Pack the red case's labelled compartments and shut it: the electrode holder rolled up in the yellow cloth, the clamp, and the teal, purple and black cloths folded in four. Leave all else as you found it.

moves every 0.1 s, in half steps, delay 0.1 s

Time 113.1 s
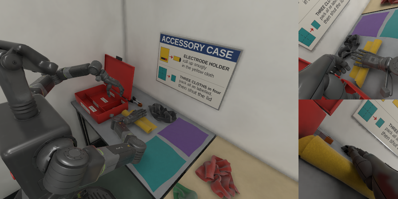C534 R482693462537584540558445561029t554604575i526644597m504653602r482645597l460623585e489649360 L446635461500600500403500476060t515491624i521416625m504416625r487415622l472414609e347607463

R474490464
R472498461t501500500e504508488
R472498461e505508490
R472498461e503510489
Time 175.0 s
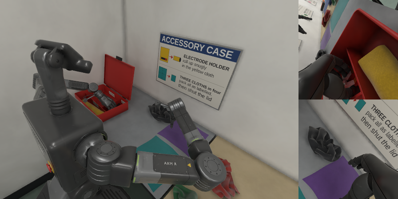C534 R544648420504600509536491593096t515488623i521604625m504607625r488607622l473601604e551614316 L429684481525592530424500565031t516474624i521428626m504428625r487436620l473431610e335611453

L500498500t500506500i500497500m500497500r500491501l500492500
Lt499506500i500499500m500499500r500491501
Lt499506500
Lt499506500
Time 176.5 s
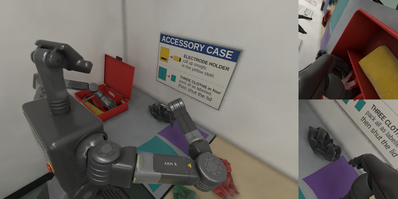C534 R544648420504600509536491593096t515488623i521604625m504607625r488607622l473601604e551614316 L429684481525592530424500564039t515480625i521425626m504426626r487425621l473423610e336612453

Lt501487498i499507499m500504499
Lt501485497i500508499m500505499
L499496498t500504500i501500500m500501500
Lt499507501
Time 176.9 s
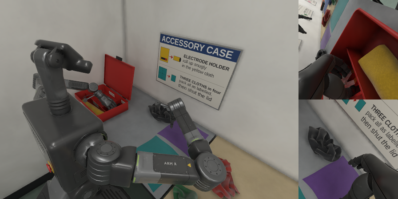C534 R544648420504600509536491593096t515488623i521604625m504607625r488607622l473601604e551614317 L428684482525592530424500565028t516472624i521429625m504429625r487428621l472426610e335611453

L501496497t499507501
Lt499506501
L499498498i499500500
L499496498t500504500
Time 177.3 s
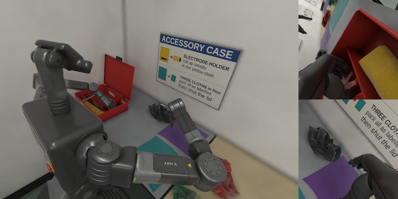C534 R544648420504600509536491593096t515488623i521604625m504607625r488607622l473601604e551614317 L429683481525592530424500565034t515478625i521429625m504429625r487428621l472426610e335611453

L499494498
L501488497
L499482498
L500476500
L500470500t500501500
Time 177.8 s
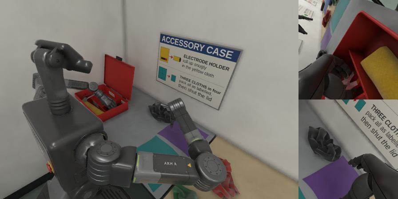C534 R544648420504600509536491593096t515488623i521604625m504607625r488607622l473601604e551614316 L429681481525592530424500565035t515480625i521429625m504429625r487428621l472426610e335611453

L501464497t500501500
L501456497t500498500
L499450498
L500444500
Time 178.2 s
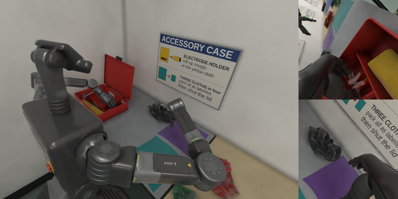C534 R544648420504600509536491593096t515488623i521604625m504607625r488607622l473601604e551614317 L429675481525592530424500565036t515480625i521429625m504429625r487428621l472426610e334609452

L502440499t500499500
L501440497t500499500
L505438490496500500500t500505500i500495500m500494500r500495500l500495500
L515442475489498502500t500506500i500493500m500493500r500494500l500494500
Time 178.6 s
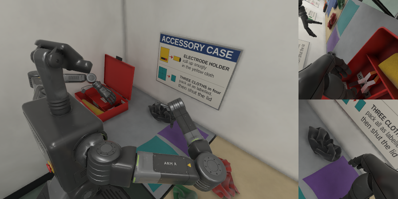C534 R544648420504600509536491593096t515488623i521604625m504607625r488607622l473601604e551614317 L429661481525592530424500565034t515478625i521429625m504429625r487428621l472426610e332606451

L525444459483498503500t500504500i500496500m500496500r500496500l500496499
L529444455479498503500t500507500i500493500m500493500r500494500l500494499
L530446454478498502500t500504500i500497500m500497500r500497500l500497500
L530446454480498502500t500508500i500492500m500492500r500492500l500492500
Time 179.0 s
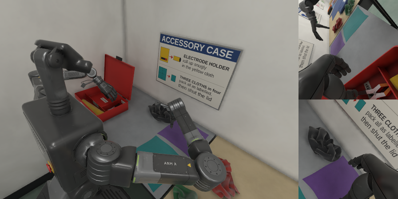C534 R544648420504600509536491593096t515488623i521604625m504607625r488607622l473601604e551614316 L433651474523595520423506563046t515484625i521423625m504422625r487422621l472420609e334607452

L529450452480498502500t500502500i500498500m500498500r500498500l500498500
L532454453481496500500t500507500i500493500m500493500r500493500l500494500
L535458449482494497500t500503500i500497500m500497500r500497500l500498500
L538462447484490493500t500508500i500492500m500492500r500492500l500494498
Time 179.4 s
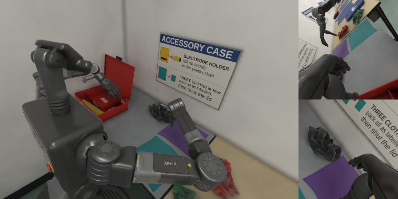C534 R544648420504600509536491593096t515488623i521604625m504607625r488607622l473601604e551614317 L440640463522597506421515560062t515491625i521415625m504415625r487414621l472411609e340608456

L540468446486488492500t500503500i500497500m500497500r500497500l501498499e511496507
L541470445486488492500t500508500i500493500m500493500r500493500l500493498e512496509
L540470443486488492500t500504500i500496500m500496500r500496500l499493498
L540472443486488492500t500509500i500491500m500491500r500491500l500493497
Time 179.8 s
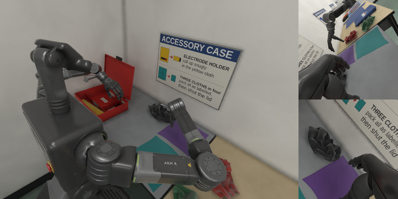C534 R544648420504600509536491593096t515488623i521604625m504607625r488607622l473601604e551614317 L449634452527596497418525551076t515499625i521408625m504408625r487408621l473410609e343608458

L533476454489490493500t500511499i500492500m500488500r500489500l500492496
L518486475t500511498i500492500m500488500r500492500l499490495
L504496491497498499500i500493499m500493500r500494500
Lr500496500
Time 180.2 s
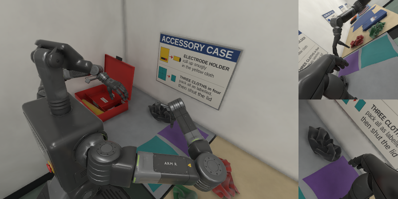C534 R544648420504600509536491593096t515488623i521604625m504607625r488607622l473601604e551614317 L454630444531595493416531545096t515509624i521398625m504396626r487397622l473400605e345608460

hold
L500498500
hold
hold
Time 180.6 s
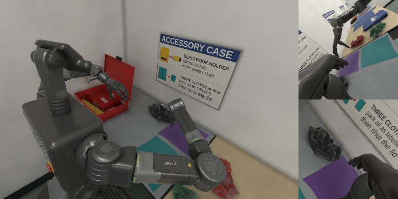C534 R544648420504600509536491593096t515488623i521604625m504607625r488607622l473601604e551614316 L454630444531595492416531544096t515512623i521396625m504394626r487393622l472396602e345608460

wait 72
B497500500
B486500500
B471500500
B459500500
